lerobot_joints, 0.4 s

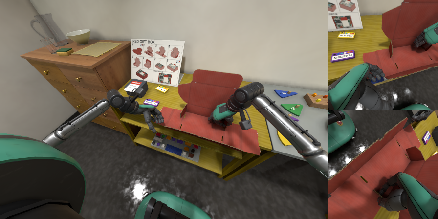R joints 59 24 -51 91 48 -90 -50, 546 -98 762, 24 -47 -85, 1 88 -48, 25, tips 16 40 124, 21 55 123, 3 105 124, -12 107 122, -28 104 102. L joints 3 57 -1 125 71 -68 45, 414 202 794, -28 -57 -77, -94 1 33, 64, tips 15 -8 125, 21 -86 125, 4 -87 125, -13 -88 121, -28 -89 109. Torso joints 180. Base. Camera 165 34 1222, 60 30 -74, 37 -92 -8
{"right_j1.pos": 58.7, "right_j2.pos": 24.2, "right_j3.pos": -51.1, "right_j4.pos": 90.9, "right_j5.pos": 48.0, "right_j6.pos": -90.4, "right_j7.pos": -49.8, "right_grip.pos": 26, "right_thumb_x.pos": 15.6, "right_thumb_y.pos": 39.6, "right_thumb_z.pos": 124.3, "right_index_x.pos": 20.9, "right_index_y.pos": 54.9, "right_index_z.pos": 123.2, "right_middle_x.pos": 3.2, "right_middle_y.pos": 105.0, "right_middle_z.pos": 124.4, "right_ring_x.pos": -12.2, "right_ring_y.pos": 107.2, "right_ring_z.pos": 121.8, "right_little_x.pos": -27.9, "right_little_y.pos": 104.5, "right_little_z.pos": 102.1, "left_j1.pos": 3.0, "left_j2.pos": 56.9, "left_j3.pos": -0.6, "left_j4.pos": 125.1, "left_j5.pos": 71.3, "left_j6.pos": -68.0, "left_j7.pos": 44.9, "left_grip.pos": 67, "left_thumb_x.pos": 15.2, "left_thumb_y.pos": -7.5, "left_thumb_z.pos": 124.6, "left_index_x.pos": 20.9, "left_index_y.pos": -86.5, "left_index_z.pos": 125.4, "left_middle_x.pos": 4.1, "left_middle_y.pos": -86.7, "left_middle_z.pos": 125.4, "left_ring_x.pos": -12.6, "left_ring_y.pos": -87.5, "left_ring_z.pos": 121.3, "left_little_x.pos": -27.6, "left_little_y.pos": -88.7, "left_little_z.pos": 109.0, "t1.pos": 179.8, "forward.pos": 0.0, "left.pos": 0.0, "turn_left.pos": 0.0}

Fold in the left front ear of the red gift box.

{"right_j1.pos": 59.3, "right_j2.pos": 23.2, "right_j3.pos": -52.4, "right_j4.pos": 88.1, "right_j5.pos": 47.0, "right_j6.pos": -90.4, "right_j7.pos": -50.6, "right_grip.pos": 11, "right_thumb_x.pos": 11.2, "right_thumb_y.pos": 61.8, "right_thumb_z.pos": 115.3, "right_index_x.pos": 20.6, "right_index_y.pos": 47.7, "right_index_z.pos": 120.8, "right_middle_x.pos": 4.0, "right_middle_y.pos": 112.1, "right_middle_z.pos": 123.8, "right_ring_x.pos": -12.2, "right_ring_y.pos": 107.2, "right_ring_z.pos": 121.8, "right_little_x.pos": -27.7, "right_little_y.pos": 103.8, "right_little_z.pos": 102.6, "left_j1.pos": -0.3, "left_j2.pos": 56.3, "left_j3.pos": -2.6, "left_j4.pos": 130.1, "left_j5.pos": 66.6, "left_j6.pos": -66.4, "left_j7.pos": 49.4, "left_grip.pos": 67, "left_thumb_x.pos": 15.4, "left_thumb_y.pos": -7.3, "left_thumb_z.pos": 124.7, "left_index_x.pos": 21.1, "left_index_y.pos": -86.3, "left_index_z.pos": 125.5, "left_middle_x.pos": 3.9, "left_middle_y.pos": -86.1, "left_middle_z.pos": 125.4, "left_ring_x.pos": -12.6, "left_ring_y.pos": -87.6, "left_ring_z.pos": 121.4, "left_little_x.pos": -27.9, "left_little_y.pos": -89.0, "left_little_z.pos": 109.1, "t1.pos": 179.1, "forward.pos": 0.1, "left.pos": 0.0, "turn_left.pos": 0.0}
